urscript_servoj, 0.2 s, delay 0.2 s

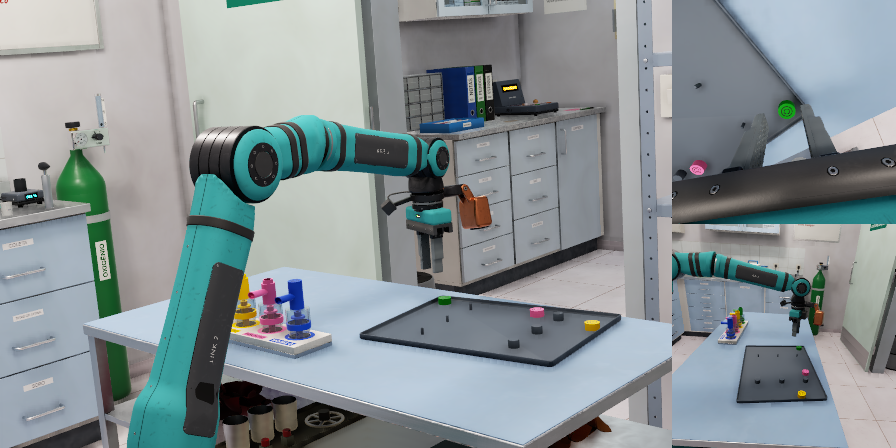R joints -3 20 81 0 79 27, 859 36 91, 0 0 -100, 41 91 0, 37. Camera -708 -1081 530, 74 65 -17, 64 -76 -8
servoj([-0.0450, 0.3547, 1.4115, -0.0012, 1.3741, 0.4730])
rq_move(168)

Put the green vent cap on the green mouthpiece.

servoj([-0.0290, 0.3963, 1.3600, -0.0009, 1.3856, 0.4674])
